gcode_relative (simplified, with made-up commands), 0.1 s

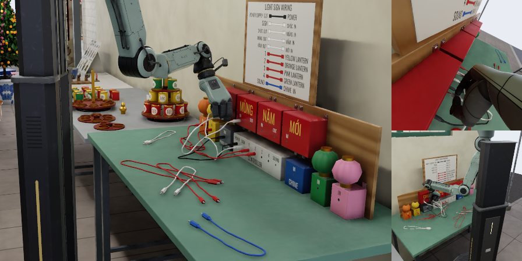R 444 328 125, 13 24 -96, 38 -91 -18, 0, tips 23 43 128, 25 66 131, 8 54 75, -14 52 67. Base. Camera 313 -1598 546, 1 97 -23, 100 -1 2

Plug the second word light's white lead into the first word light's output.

G91 G1 X1.2 Y0.8 Z0.6 A0.0 B0.0 C0.0 S0.1
